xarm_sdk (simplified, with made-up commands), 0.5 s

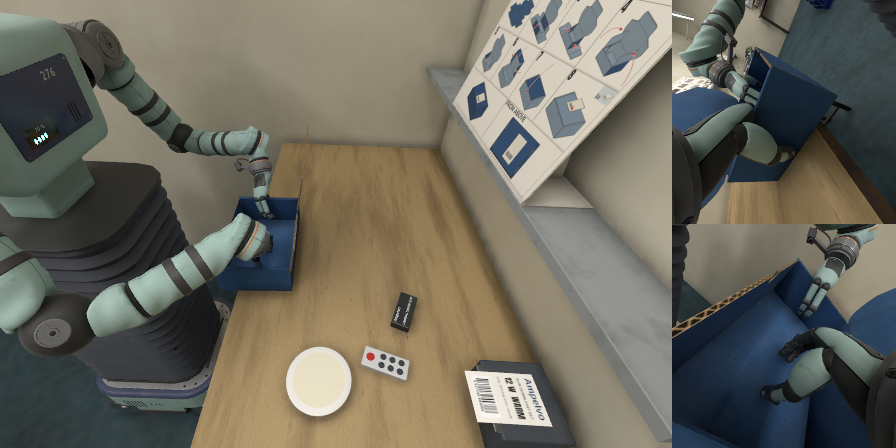R 443 -45 815, 1 0 -100, 6 100 0, 49, tips 13 9 104, 18 71 105, 3 70 105. L 435 121 823, 33 -9 -94, -4 99 -10, 10, tips 9 -34 104, 17 -56 104, 4 -57 104. Base. Camera 619 -539 1405, 1 73 -68, 100 2 3
right.set_servo_cartesian([443.5, -45.1, 814.8, -180.0, 0.7, 176.7])
right.set_gripper_position(514)
right.move_thumb(13.0, 9.3, 104.4)
right.move_index(17.6, 71.0, 105.3)
right.move_middle(3.0, 70.4, 105.1)
left.set_servo_cartesian([435.0, 120.9, 823.4, -173.7, 18.9, -175.7])
left.set_gripper_position(107)
left.move_thumb(8.9, -33.9, 103.5)
left.move_index(17.4, -56.0, 104.0)
left.move_middle(3.9, -57.3, 104.4)
base.move(0.0, 0.0, 0.0)

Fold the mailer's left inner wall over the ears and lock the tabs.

right.set_servo_cartesian([443.1, -46.7, 804.5, -178.4, 0.1, 176.9])
right.set_gripper_position(532)
right.move_thumb(12.2, 8.9, 104.4)
right.move_index(16.9, 66.0, 105.3)
right.move_middle(5.0, 76.8, 107.2)
left.set_servo_cartesian([436.3, 122.8, 810.8, -174.6, 19.6, -176.2])
left.set_gripper_position(400)
left.move_thumb(11.8, -14.4, 103.6)
left.move_index(17.5, -65.7, 104.8)
left.move_middle(3.9, -64.7, 104.7)
base.move(0.0, 0.1, 0.0)
